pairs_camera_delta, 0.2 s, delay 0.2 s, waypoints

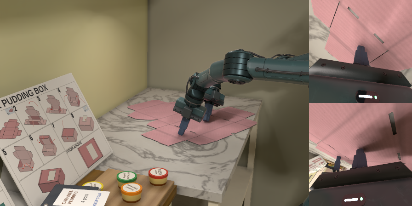R 215 64 1640, -23 93 -28, 85 33 40, 0. L 102 108 1496, -30 88 38, 89 40 -23, 0. Base. Camera 549, 1 -96 -29

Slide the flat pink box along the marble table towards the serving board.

R: position x=+2 y=+11 z=-15 rotation rx=-0.2 ry=+0.1 rz=+0.3 grip=+1 | L: position x=+11 y=+13 z=-20 rotation rx=-0.2 ry=+0.1 rz=-0.2 | base forward=+0 left=+0 turn_left=+0.0
